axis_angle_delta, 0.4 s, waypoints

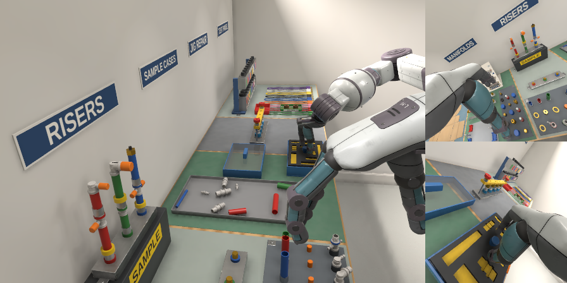R 453 -553 78, -4 -7 -100, 20 -98 6, 30, tips 21 23 153, 22 93 155, 9 54 91. L 584 418 445, 0 0 -100, -100 0 0, 119, tips 22 14 152, 30 -130 154, 6 -130 154. Base. Camera 722 761 714, 9 -91 -41, -100 -7 -6

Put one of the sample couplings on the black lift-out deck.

right position: 0.0 0.1 1.2; gripper: 3.0; thumb: 0.0 0.0 0.0; index: 0.0 0.0 0.0; middle: -0.1 0.0 0.3
left position: 0.0 0.0 0.0
base: 0.0 0.0 0.0
